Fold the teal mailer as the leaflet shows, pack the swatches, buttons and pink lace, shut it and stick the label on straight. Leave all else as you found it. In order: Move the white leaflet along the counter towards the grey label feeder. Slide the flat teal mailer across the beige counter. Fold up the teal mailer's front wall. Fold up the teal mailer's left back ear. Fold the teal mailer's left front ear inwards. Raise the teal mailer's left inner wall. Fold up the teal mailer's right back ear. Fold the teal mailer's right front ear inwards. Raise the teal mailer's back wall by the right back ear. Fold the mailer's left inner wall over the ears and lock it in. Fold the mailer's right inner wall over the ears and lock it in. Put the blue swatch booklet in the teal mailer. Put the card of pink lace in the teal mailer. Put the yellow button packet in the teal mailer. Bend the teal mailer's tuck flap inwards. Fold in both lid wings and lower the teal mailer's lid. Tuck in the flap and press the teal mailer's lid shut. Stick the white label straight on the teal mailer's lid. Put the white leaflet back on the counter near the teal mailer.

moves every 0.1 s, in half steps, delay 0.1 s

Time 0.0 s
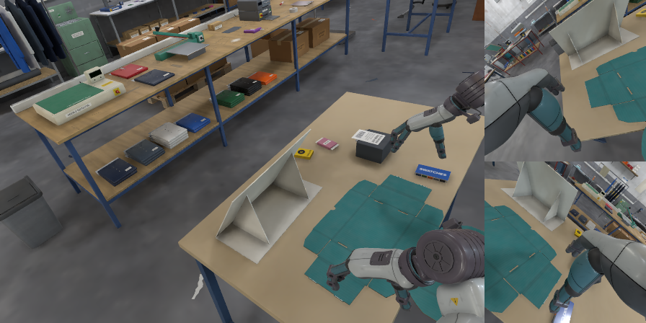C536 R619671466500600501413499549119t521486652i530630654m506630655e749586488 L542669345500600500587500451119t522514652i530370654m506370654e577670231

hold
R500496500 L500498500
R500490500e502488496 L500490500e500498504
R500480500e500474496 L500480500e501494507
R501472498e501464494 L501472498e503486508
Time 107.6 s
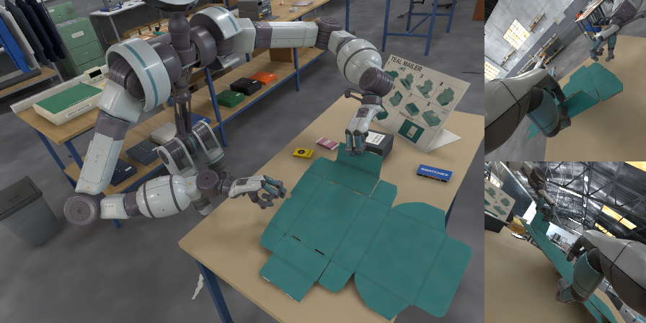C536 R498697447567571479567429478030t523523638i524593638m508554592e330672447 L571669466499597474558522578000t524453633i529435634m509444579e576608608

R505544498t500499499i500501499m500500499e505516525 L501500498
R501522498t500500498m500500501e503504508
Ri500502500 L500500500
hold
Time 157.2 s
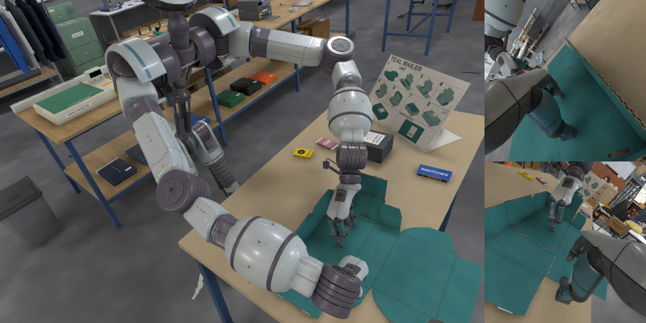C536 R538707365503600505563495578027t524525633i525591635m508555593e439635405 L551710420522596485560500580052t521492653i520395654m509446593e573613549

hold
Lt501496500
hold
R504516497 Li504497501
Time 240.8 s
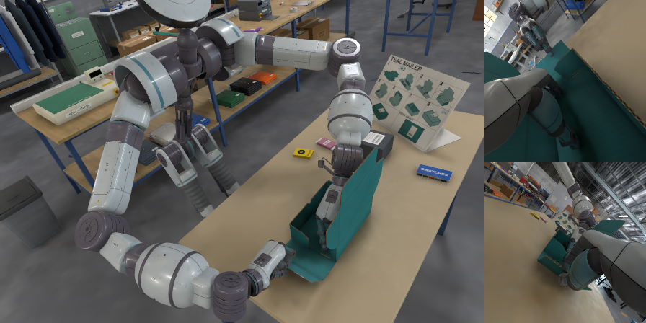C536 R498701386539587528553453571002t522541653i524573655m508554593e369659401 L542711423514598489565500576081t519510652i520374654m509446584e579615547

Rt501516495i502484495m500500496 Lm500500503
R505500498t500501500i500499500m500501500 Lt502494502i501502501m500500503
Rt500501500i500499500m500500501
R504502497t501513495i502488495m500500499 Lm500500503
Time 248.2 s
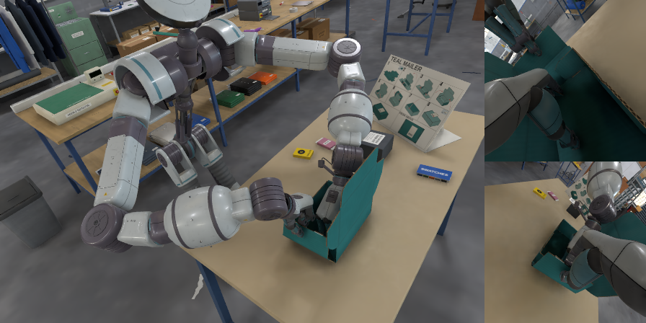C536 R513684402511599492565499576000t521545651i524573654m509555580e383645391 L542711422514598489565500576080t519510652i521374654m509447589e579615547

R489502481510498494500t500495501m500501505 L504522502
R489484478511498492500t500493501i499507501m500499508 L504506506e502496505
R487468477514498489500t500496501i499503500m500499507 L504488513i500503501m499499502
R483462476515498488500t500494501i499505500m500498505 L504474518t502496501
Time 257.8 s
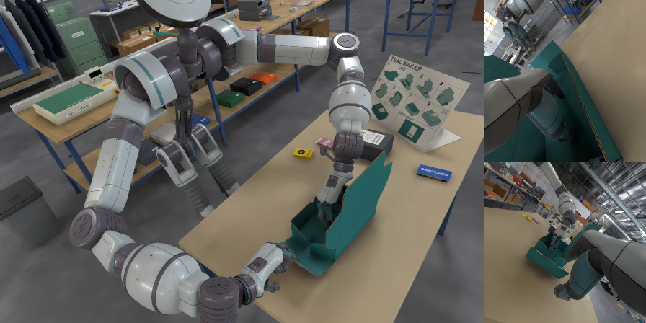C536 R496685373538588529558453567045t521513653i521602655m509555592e371651396 L545710438512598487567501574052t518492653i520395655m509445593e582615563

Lt508490501i502498500
Lt508489501
L496538503t509489501i502499501
R504502497 Lt509488501i502500501
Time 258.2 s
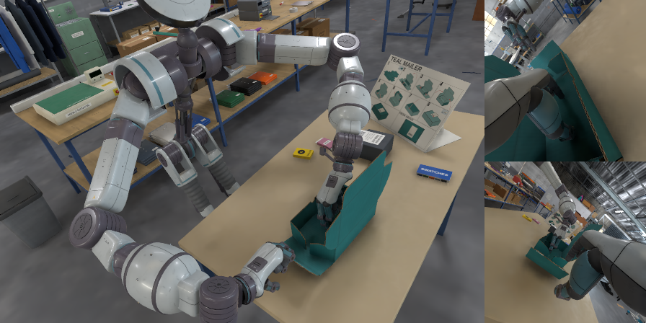C536 R496686373538588529558453567045t521513653i521602655m509555592e371651396 L545710438513598488567501574051t519491653i521394654m509445593e582615563

R509498509493504505500
R517496524486508511500i500501500 Lt510487500i503500500
R522492536479512514500 L496538503501500503500
R526490545476514517500t500499500i500501500 Lt510486500i502501500
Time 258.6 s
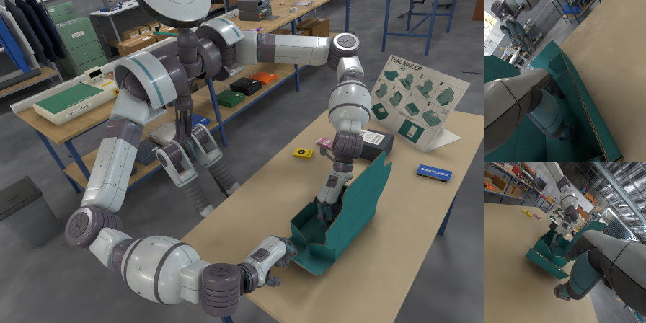C536 R498685376534592520563462568045t521513653i521602655m509555592e369650396 L545710438513598488567500574051t520491653i521394654m509445593e582615563

R530494547472514519500i500501500 Lt510486500
R536502548474514520500t500499500i500502500 Li502503501
R545520543476508521500t500499500i500501500 Lt511485500
R551536537478502520500t500498500i500501500e556500488 Li502504501
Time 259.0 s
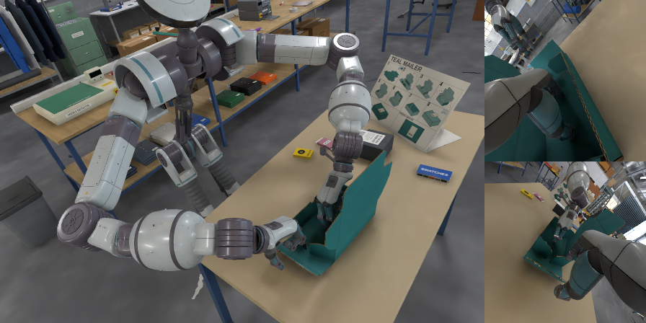C536 R505685387518598496574489566047t521512653i521604655m509555592e370644393 L545710438513598488567500574051t520491653i521394654m509445593e582615563

R537550524486500513500i500501500e544508493 Lt511484500
R518556509495500506500 Li502505501
R511550505498500504500i500501500 Lt511484500
R514534507 Lt512483500
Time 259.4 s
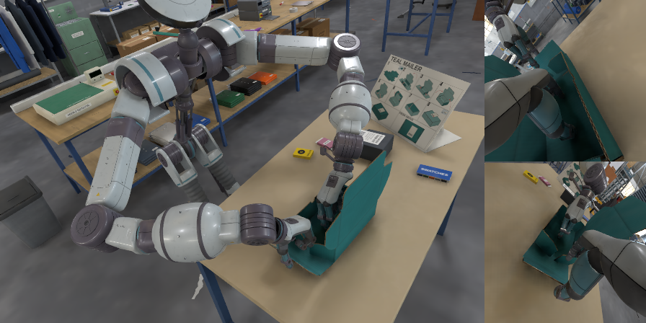C536 R510695391511599489574499567048t521511653i521605655m509555592e376646392 L545710438513598488567500574050t521490653i521394655m509445593e582615563

R520520513 Li502505500
R523510516499500502500t500501500i500499500 L495540504
R521502515 Lt508486499i502505500
R519502512496500503500t500504500i500497500
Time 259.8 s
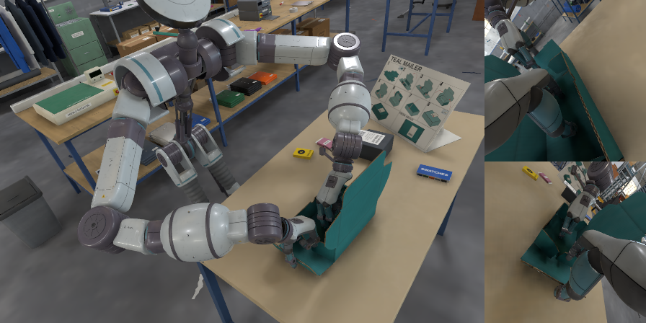C536 R513698395510599488575500567049t521511653i521604655m509555592e380649393 L545710438514598489566499575045t525485653i521395655m509445593e582615562

R514500507496500503500t501510500i501492500m500500497 Lt505490499
R512500504497500505500t501515499i501487499m500499496 Lt503492500
R508500502497502505500t501515499i501487499 Lt502495500i502505500
R508502502495502504500t501517498i501486498m500500496 Lt501497501i502505500
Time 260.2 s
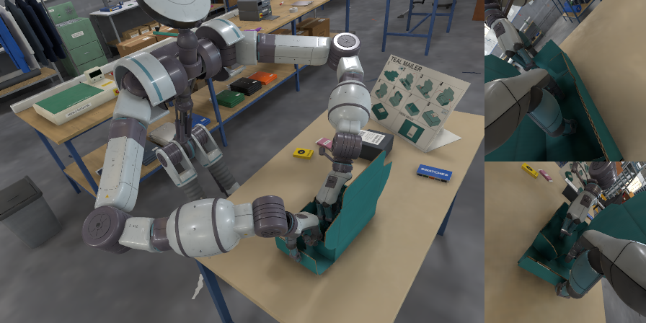C536 R515697396508599486575504566033t521521653i522594654m509554589e383649393 L545710438513598489566499575040t527480653i521396655m509445593e582615562

R508502502495500504500i501490499m500500496 Lt500499501
R510502503497500505500t501508500i500495500m500500496 Lt500501501
R512500504498502504500t501503500i500500501m500500496 Lt499502501
R511502505498502504500 Lt499503501
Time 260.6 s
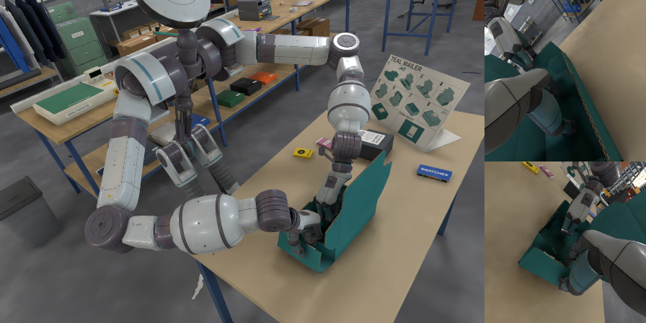C536 R516697397504598483575508566016t522532652i523582653m509554585e386649392 L544710438513599489566499575040t526481653i521397654m509445593e582615562

R509502505497500505500t500499500i499503500m500500501 Lt498504501i502503501
R510502503497500505500t500496501i499505501m500500506 Lt498505501
Rt500494501i499507501m500500509 Lt497507501i502502501
Rt500495501 Lt496508501i502501501
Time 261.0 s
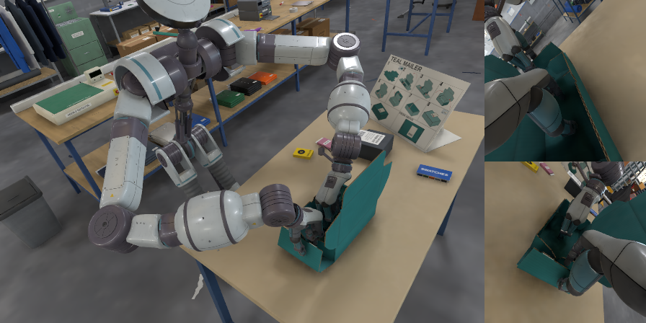C536 R517696399501598481575512565021t521529653i522587654m509554587e389648392 L544710438513599489566500575040t525482653i521398655m509445593e582615562

Rt501497500i500504500m500500503 Lt496509500i502500500
Rm500500502 Lt495510500
Ri500501500 Lt495511500i502498500
Ri500499500 Lt495512500
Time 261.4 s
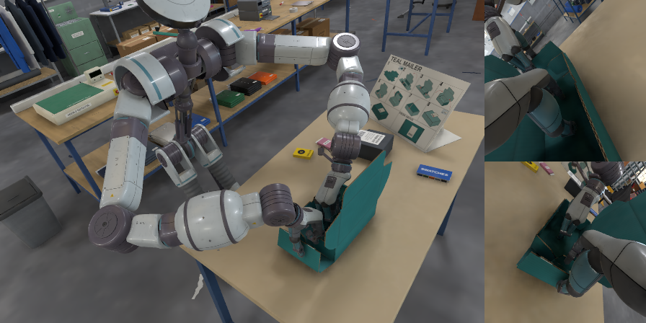C536 R517696398501598481575512565029t521524653i522591655m509554593e389648392 L544710438513599489566500575041t524483653i522399655m509445593e582615562

Rt501500500i499500500 Lt495513500i501497500
Rt501504500i500497500m500500499
Rt501508499i501494499m500500496 Lt496515500i501496500
Ri501494499 Lt496516500
Rm500500496 Lt496517500i501495501
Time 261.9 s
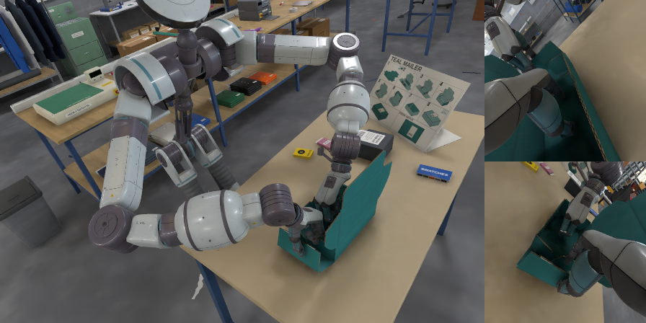C536 R517696398501598481575512565023t521527653i523587654m509554590e389648392 L543710438513599489566500576041t524483653i522399654m509445593e582615562

R505506498t500503500m500500496 Lt497518500
Rt500501500i499501500m500500496 Li501494500
Ri499502501m500501498
Rt500500501 Lt502505499i501495500
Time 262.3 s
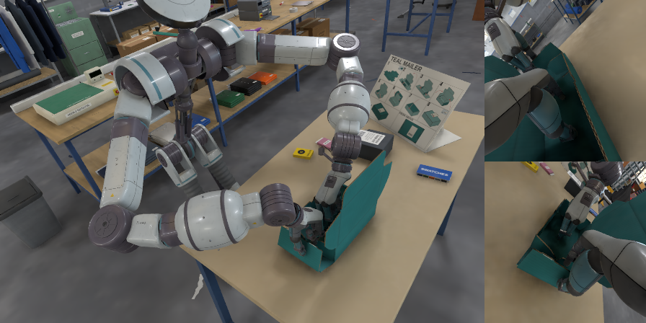C536 R517696399501598480575512565020t521528653i523585654m509554586e389648392 L544710438512598488566501575054t520495653i522397655m509445593e582616563

Ri500502500m500500502 Lt502504500i500495501
Rm500500503 Lt503502500
Rt501500500i500502500m500500503 Lt503500501
Rm500500503 Lt504499500
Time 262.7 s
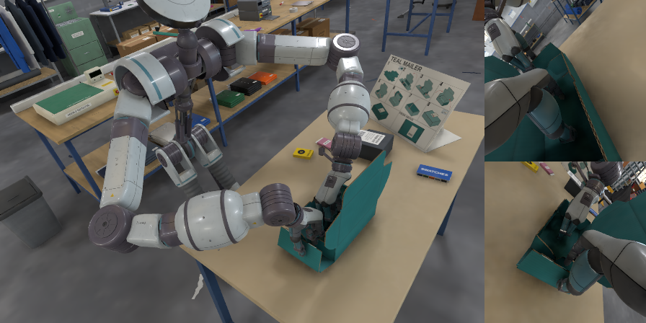C536 R517696399501598480575512565023t521527654i523587654m509554587e389648392 L544710438512598487567501575054t520495653i522397655m509445593e582616563

Lt504498500
Rm500500502 Lt504497500
Lt504496501i500495500
R503506495i499501500 Lt505495501
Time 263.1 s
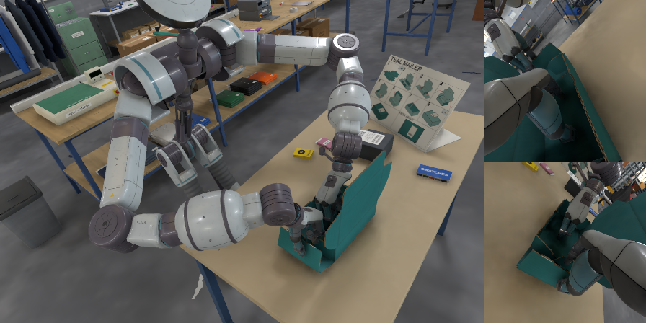C536 R517696399501598480575512565025t521526654i522588654m509554590e389648392 L544710438512598487567501574054t520494653i522395655m509445593e582616563

R499506493502500496500m500500502 Lt505494501
R498506490505498496500t500497500i499504500 Lt505493501
R498506490505498496500t500500499i500501500m500500502 Lt505493501
R498506490505500496500t500497500i499504500 Lt505492501i500497500
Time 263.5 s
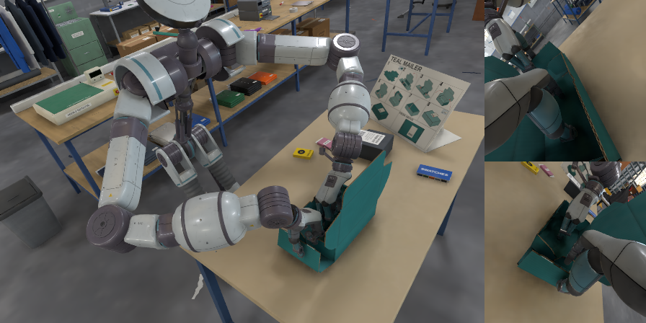C536 R516696398504598482575509566027t521525654i522590654m509554592e387648392 L544710438512598488567501574053t520493653i522395655m509445593e582616563

R498506490505500496500t500499500i500501500 Lt505491501
R495496488506498496500t500495500i499504500 Lt505490500
R491482486506498496500t501498500i500501500 Lt505489500
R485470481505500494500t501495500i500504500 Li500499499
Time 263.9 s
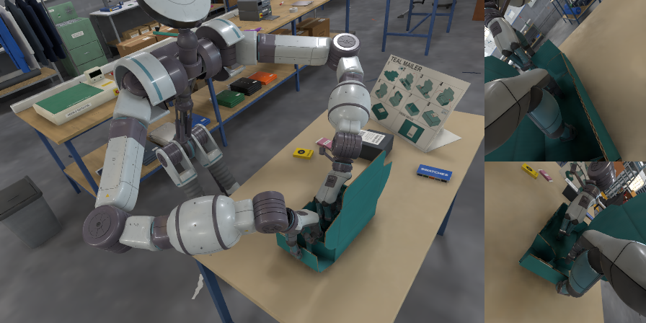C536 R515694397507599486574504567032t521521653i522593654m509554593e384648392 L544710439513598488567501574053t520493653i522394655m509445593e582616563

R481462477509500491500t500495500i500506500 Lt506488500
R468458466514498485500t500495500i500507500e447478498 Lt506487501
R452458453520498479500t500501500i500501500 Li500501501
R443474444525498477500t500499500i500501500 Lt506486500
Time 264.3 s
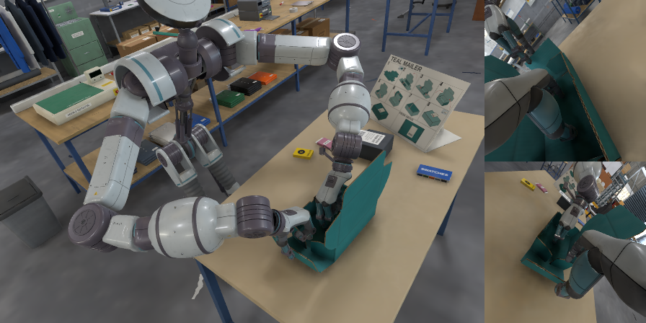C536 R509685392517598493574492567041t521516653i522600655m509554593e376645392 L544710439513598488567500574053t521492653i522393654m509445593e582615563

R442500439529496479500t499500500 Lt505485500i499502501
R445524436529494479500t500497500i500503500 Lt506484500i500502501
R447538437529494479500 Lt506484500i500503501
R454540445526494484500 Lt506483500i500504501
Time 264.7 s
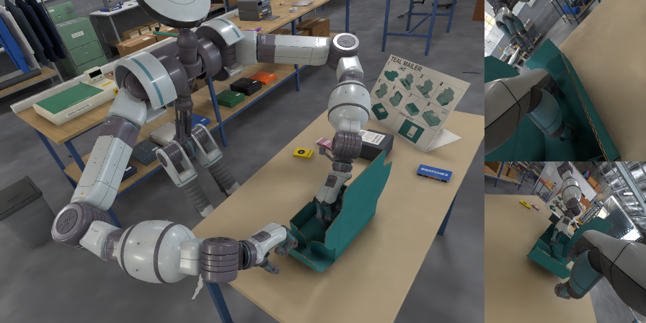C536 R496684381534593513568466565042t521515653i522601655m509554593e362646395 L544710439513598488567500574052t520492653i521393655m509445593e582616563

R466534458520496488500
R484524474512498495500e502510505 Lt506482499i500504500
R497514489e500498500
hold
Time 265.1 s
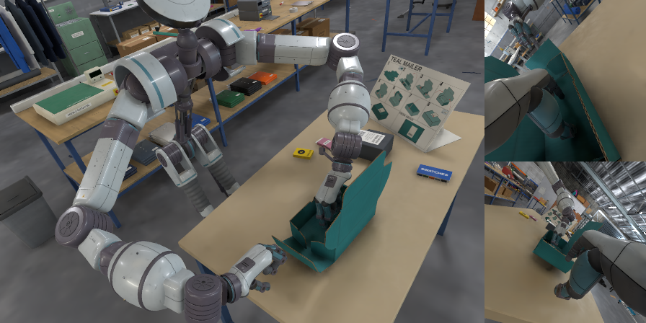C536 R489689374541588526563453562043t521514653i522601655m509554593e360651398 L544710438513598488567500574047t521487653i521395655m509445593e582615563

Li500504500
R505506496500500500500 Lt504489500
Lt504492501i501505500
Lt503495501
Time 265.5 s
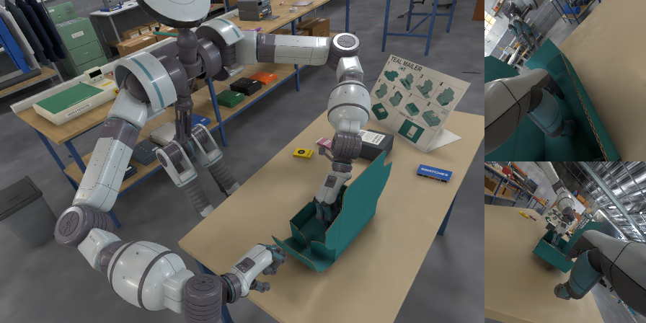C536 R489689374541588525563453562043t521514653i522601655m509554593e360650398 L544710438513598488567500574040t523480652i521395655m509445593e582615563

Lt503498501
L504534502t502499501
L505516503t502501501
L509502505498502504500t502502501e501502512
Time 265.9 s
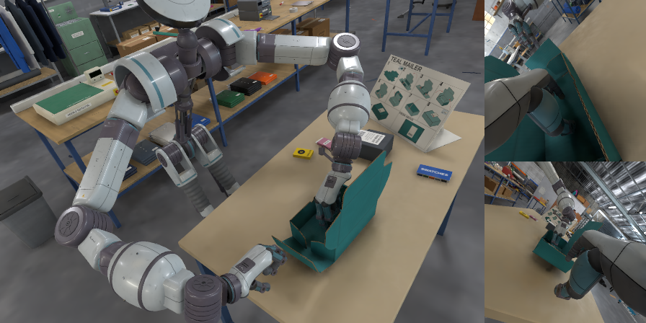C536 R490689374541588525563453562043t521514653i522601655m509554593e360650398 L544710438513599489567499574038t524479653i521397655m509445593e582615563

L520504508496508503500t501505501e501508516
R503508504 L526512511496510503500t501508500i500499500e498518517
R511530514 L515528510t498508500i500497500e496524507
R523546521t500502500i500498500 L506538505499504502500t497510500
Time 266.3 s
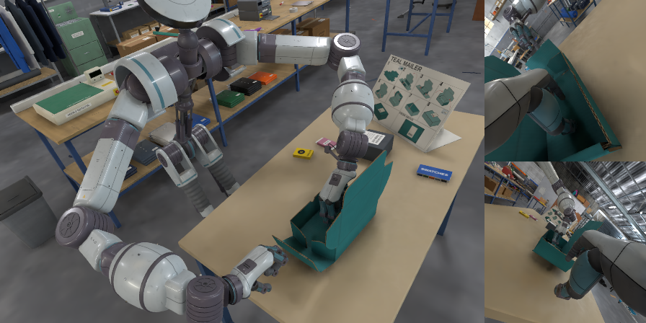C536 R490690374541588525563453562043t521514653i522601655m509554593e360650398 L548710440511599488570501571038t525481653i522399655m509445593e582616565

R533542528502500501500t500504500i500496500m500500499 L503540504t497510500
R541520530503500499500t500501500i500499500m499500500 Lt499510500
R542496533i500499500 Lt499510500i500498500
R539480534504500497500t500505500i500495500m500500499e513502497 Lt499511500
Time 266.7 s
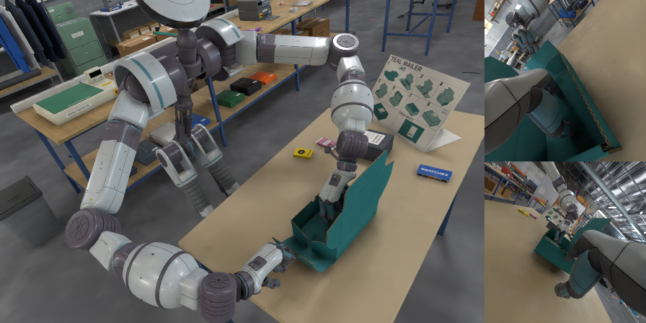C536 R497696381541587526563452561040t521517653i522599655m508554592e364655400 L547710440512599488571500571042t522484653i522398654m509445593e582616564

R539476534t501511499i501490499m500500496 Li500497500
R539480534504500497500t501512499i501490499 Lt499512500i500497500
R541486534505500496500t499500500i500502500m500499500 L507538504t499513500i500496500
R543488534505500496500t499497501i499504501m500500503
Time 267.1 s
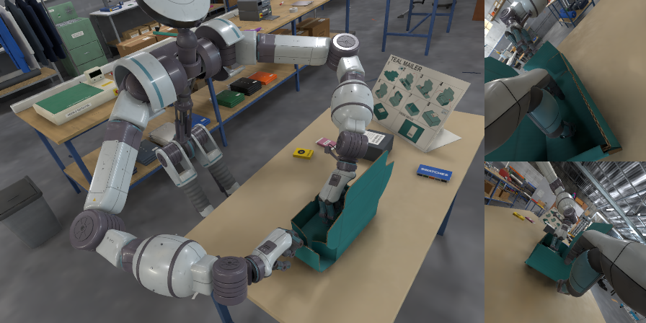C536 R505690389543586528562449560024t522527653i523588654m508554589e367656400 L547710439512599488571500571043t522485653i521398654m509445593e582616564

R544492536505500496500i498506501 Lt500514501i500495501
R546496537505500496500i499502500m500501502e521512502 Lt500515500i500494501
R546502537t500501500i500500501 Lt501516500
R544508536i500499500m500500501 Li500493500
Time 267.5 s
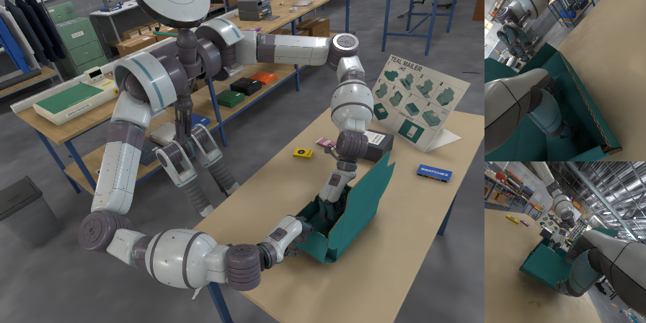C536 R514688398546584531560446559031t521522654i521594654m508554592e372659400 L547710439512599488571500571045t521487653i521398655m509445593e582616564

R541512534501500498500i500498500 Lt502513500i500493500
R536516530504500497500t500499500i500500499 Lt502511500i500493500
R529522522505500496500i500501500 Lt502508500
R523524516 Li499493500
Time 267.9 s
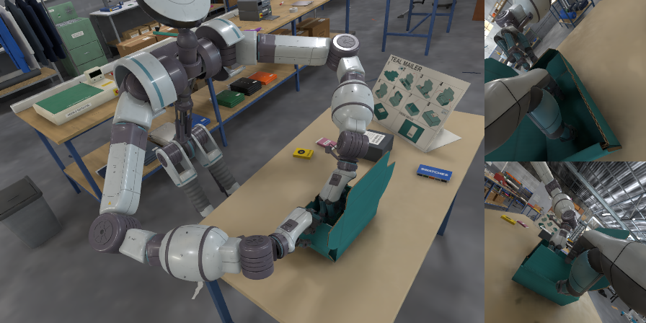C536 R522689405547582532559444558030t521524653i522593654m508554593e377663402 L547710440512599487571501570053t521495653i522397655m509445593e582616565

R519526512498500504500 Lt503503500i500492500
R517516506489500512500i500499500e511480483 Lt503500500
R515510506480500521500i500498500e515460472 Lt503498501
R513512505477500527500t501501500i500499500e521454468 Lt503496501
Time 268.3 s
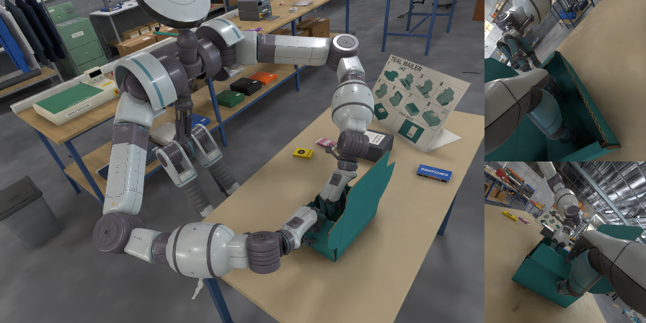C536 R524693409542586528561450561032t521522654i521595655m508554593e380664402 L548710440511599487571501570056t521497653i522396655m509445593e582617565

R513512505476500528500t500505499i500496499m500500499 Lt503495501
R513514505475500527500t501508499i501493499m500500496 Lt503494501
R512514504475500527500t501509499i501492499 Lt503492501i499494500
R512516504475500527500t501508499i501493499m500500496 Lt503491500
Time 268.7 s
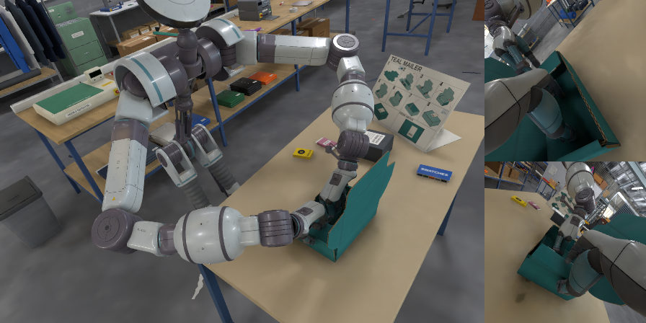C536 R526695410524597510569476568027t522526653i522591654m508554590e386655395 L548710440512599487571501570055t521495653i522395655m509445593e582616565

R510518503475500527500t501508499i501492499m500500496 Lt503490500
R510520503475500527500t500508499i501492499m500500496 Lt503489500
R508522502476498526500t500507499m500500496 Lt503488500
R509524500477498522500 Lt504487500i500497499
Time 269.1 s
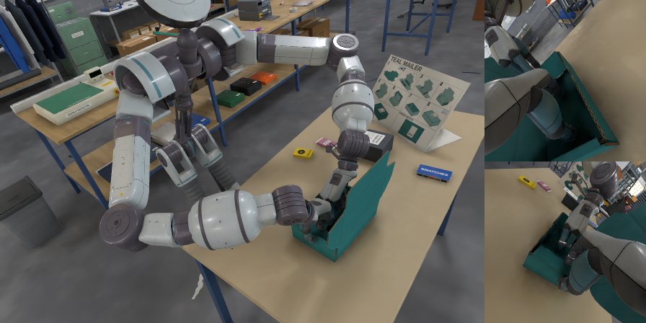C536 R526698410502599489571507570016t522533652i523584653m509554585e399648392 L548710440512599487571501570054t521494653i521393655m509445593e582617565

R505524498482500518500t501506499i501495499 Lt504486500
R505522496488500514500t501506499i501495500m500501499 Li500499500
R503520495492500512500t501508499 Lt504485500
R503518495494500508500t500508499i500496500 Lt503483500i500500501
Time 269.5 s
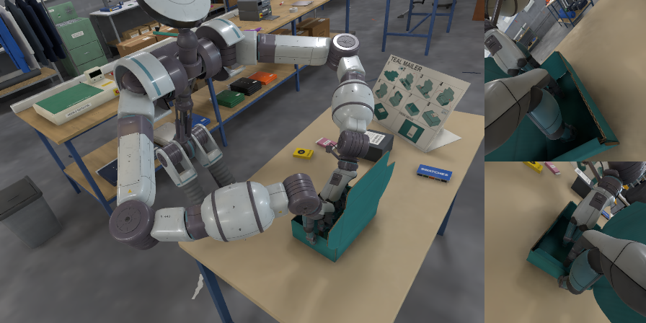C536 R526701410492597479570521569010t522536652i524579653m509555583e404646391 L548710440512599488571500570055t521494653i521393654m509445593e582616565

R502514496t500509498i500495499m500500499 Li500501501
Rt500508499m500500498 Lt504482500
Rt501505499i500499500m500501497 Lt504481500i500502500
Rt501502500i500501501 Lt504480500
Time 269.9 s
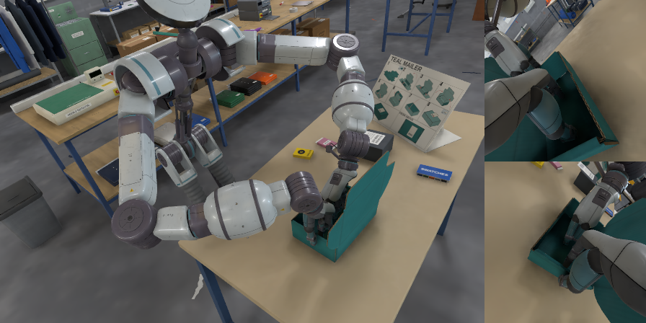C536 R526702410489597477569524568009t522538652i524578653m509555581e406646391 L548710441512599488571500570052t521492653i521393655m509445593e582616565

R505512496502502501500t501501500m500500499 Lt504480500i500503500
R505512496504510497500t500501500i500499500m500499501
R505512496505516494500t500501500m500499502 Li500503501
R505510494505520494500t500501499i500500499
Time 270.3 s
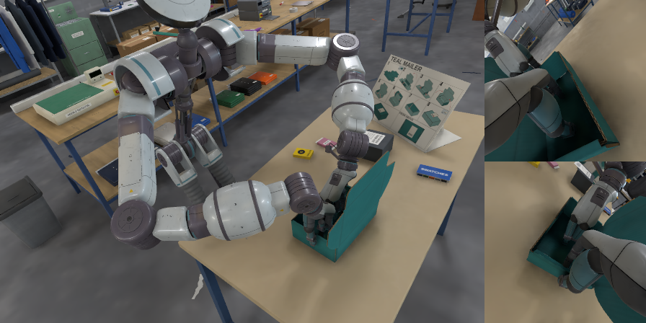C536 R526702410490597478573522565010t522536653i524578653m509555580e405646392 L548710440512599488571499570045t522485653i521394654m509445593e582616565

R505510494505518494500i500499500e482502500 Lt503489499i500503500
R505518494505510496500i500501500 Lt503492500i501503500
R503524495504504497500 Lt503495500
R503526495504500497500 Lt503498500
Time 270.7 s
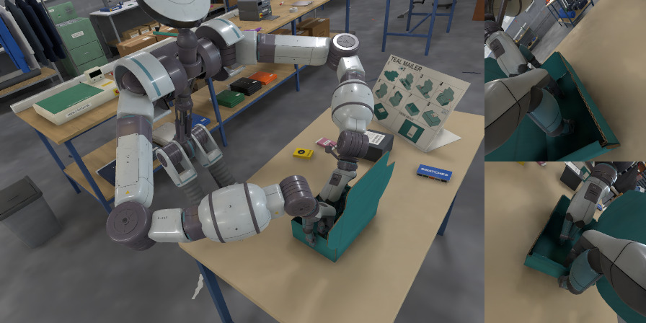C536 R526704410491598482580518557012t521535652i524579653m509555581e402647392 L548710440512599488571500570038t523479653i521395655m509445593e582616565

R501522494t500503500i499501501m500499511 Lt503500501
R502516492503500499500t501511498i501493499m500499508 Lt503502501i500503500
R500512491504500497500t502520495i503482495m500500502 Lt503503501
R500510491t503527491i504474491m500500496 Lt502505501
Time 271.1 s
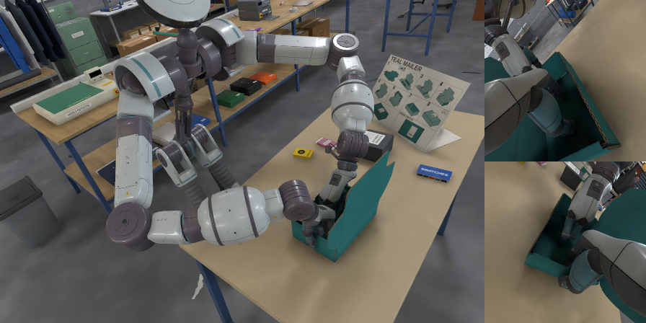C536 R526706409493598483580516558009t521537652i524580654m509554589e400649392 L548710440512599488571500570039t523480653i521396655m509445593e582616564

R500510491503500499500i504475491m500500496 Lt502506501
R500508491504500497500t503527491i504475491m500500496 Lt502508501
Lt502509501
R498508490505500496500m500500496 Lt502511501
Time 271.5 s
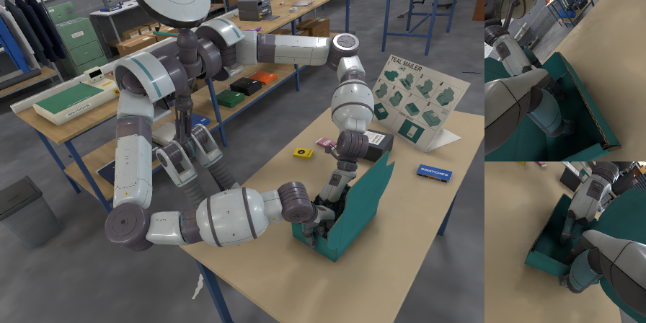C536 R526706409494599484580514558007t522539652i524576653m509557586e399649392 L547710440512599488571500570039t523481653i521397654m509445593e582616564

R498508490m500500496 Lt502512501
R497508489506502496500 Lt501513501
R497508487m500500497 L506538505498500504500t501514501i500500501
R497508487505500496500 Lt501515500
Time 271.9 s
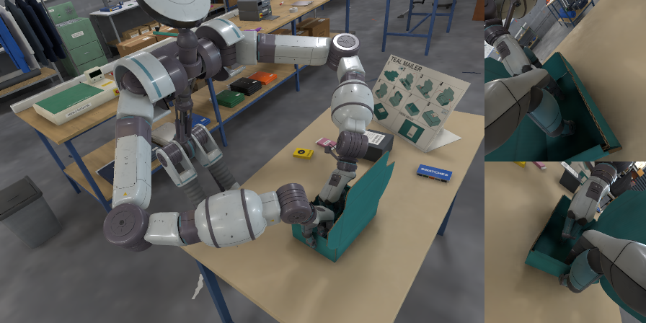C536 R526706409495599486580512559008t521540652i524577654m508559584e398649392 L547710439512599488571500571040t522482653i521398655m509445593e582616564

R496508487505500496500 Lt501517500i500499500
Lt502518500i501498500
Rt503524492i505474490 Lt502519500
Lt501520500i501497500
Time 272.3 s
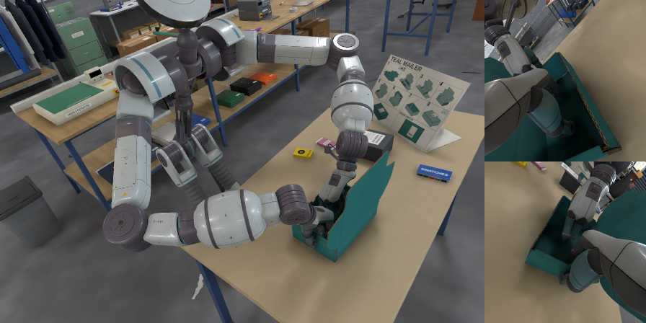C536 R525706409496599486580512559008t522541652i524577654m508560584e398649392 L547710439512598488571500571040t522482653i521398655m509445593e582616564

Lt501521499
Lt501522499
Li500497500
Li500497500
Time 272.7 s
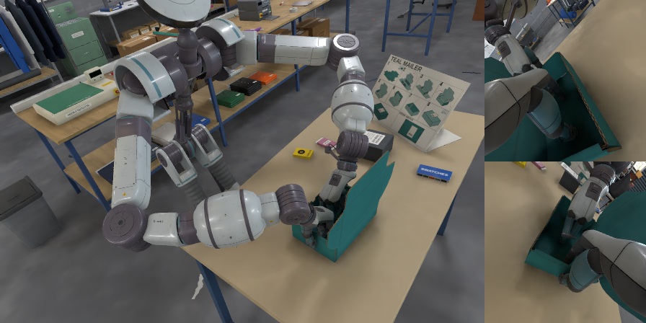C536 R526706409496599486580512559008t522541652i526577654m508561584e397649392 L547710440512598487571501571053t521494653i522397654m509445593e582616565

Lt502507499
L504536502t503503500
Lt503500500
Lt503497501
Lt504495501
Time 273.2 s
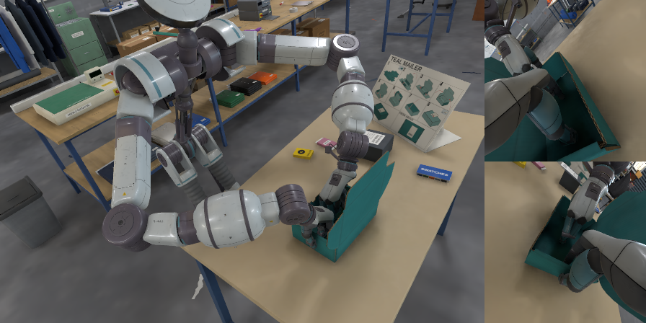C536 R525706409496599486580511559008t522541652i526577654m508561584e397649392 L548710440511598487571501571059t521500652i521396654m509445593e582617565

R498508490 Lt504493501
Lt504491501
R500508491 Lt504489501i501499501
Rt502522492i502477490 Lt504488501
R499506493t502520494i502479492 Lt504486501i501500501
R501506494t502516495i502484494 Lt504485501
